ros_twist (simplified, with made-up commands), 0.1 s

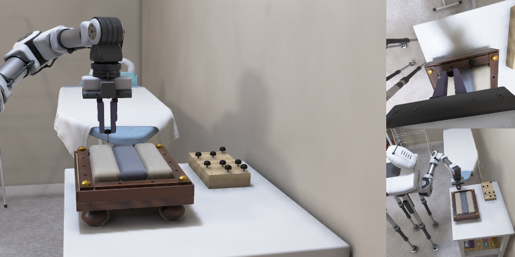R 550 -1 137, 1 0 -100, 100 0 1, 15. Base. Camera 463 -1185 384, 24 95 -20, 97 -24 2

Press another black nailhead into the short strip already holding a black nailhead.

twist: {linear: {x: 0.000, y: 0.000, z: 0.000}, angular: {x: 0.00, y: 0.00, z: 0.00}}
gripper: {position: 0.000}
cmd_vel: {linear: {x: 0.000, y: 0.000}, angular: {z: 0.00}}
